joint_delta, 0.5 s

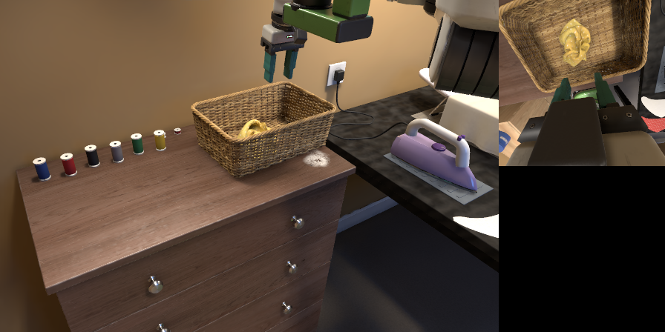R joints 56 91 -89 94 -93 87 -138, 834 -62 243, 11 -1 -99, -6 -100 0, 47. Torso joints 518. Camera 72 517 608, 69 -45 -56, -53 -85 2

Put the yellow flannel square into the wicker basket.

done
